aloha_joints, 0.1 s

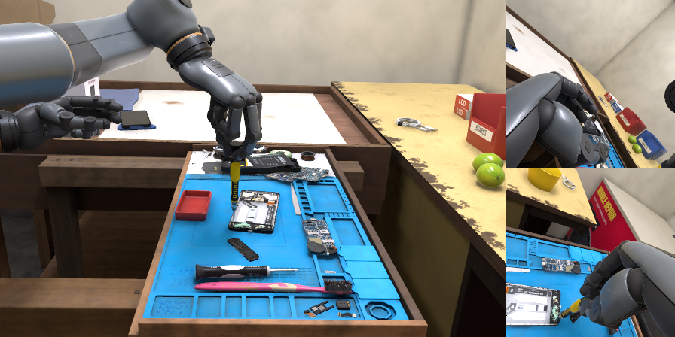R joints 72 33 -64 78 39 -105 108, 699 -141 133, 5 -4 -100, 54 -84 6, 4, tips 17 34 123, 24 55 125, 6 56 124, -14 43 56. L joints 121 13 -128 114 -143 100 61, 540 25 150, 89 -45 -6, -46 -89 -5, 42, tips 17 -17 124, 26 -76 124, 6 -75 124, -13 -41 66. Torso joints 501. Camera 451 -746 353, 39 85 -36, 91 -40 3
[2.116, 0.219, -2.231, 1.996, -2.504, 1.741, 1.057, 0.44, 0.017, -0.017, 0.124, 0.026, -0.076, 0.124, 0.006, -0.075, 0.124, -0.013, -0.041, 0.066, 1.257, 0.581, -1.122, 1.355, 0.685, -1.830, 1.880, 0.05, 0.017, 0.034, 0.123, 0.024, 0.055, 0.125, 0.006, 0.056, 0.124, -0.014, 0.043, 0.056, 0.501]

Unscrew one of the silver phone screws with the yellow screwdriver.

[2.116, 0.219, -2.232, 1.996, -2.504, 1.741, 1.058, 0.44, 0.017, -0.017, 0.123, 0.027, -0.076, 0.124, 0.006, -0.076, 0.124, -0.013, -0.041, 0.066, 1.255, 0.581, -1.123, 1.355, 0.684, -1.828, 1.881, 0.00, 0.017, 0.041, 0.121, 0.024, 0.052, 0.124, 0.006, 0.052, 0.122, -0.013, 0.043, 0.056, 0.501]
